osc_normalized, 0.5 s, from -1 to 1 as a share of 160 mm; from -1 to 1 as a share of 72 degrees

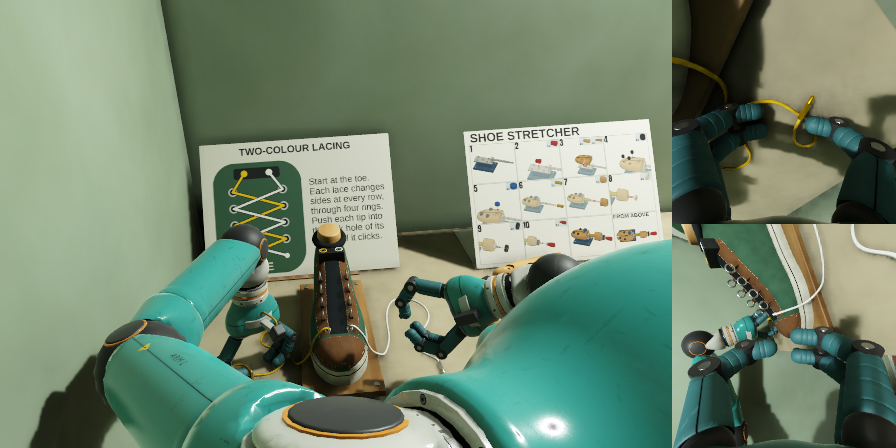R 425 -82 112, 69 52 -50, -45 -24 -86, 13, tips 0 -15 130, 12 14 130, -12 14 130. L 573 110 1, 0 1 -100, -15 99 1, 38, tips 0 30 129, 12 -27 130, -12 -24 130. Base. Camera -125 320 613, 79 -42 -44, -49 -87 -5

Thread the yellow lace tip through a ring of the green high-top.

[0.000, 0.000, 0.000, 0.000, 0.000, 0.000, 0.80, 0.000, 0.000, 0.000, 0.000, 0.000, 0.000, 0.000, 0.000, 0.000, 0.020, -0.022, 0.101, 0.001, 0.001, -0.035, 0.60, 0.000, -0.027, -0.006, 0.000, 0.029, -0.003, 0.000, 0.014, -0.004, 0.000, 0.000, 0.000]
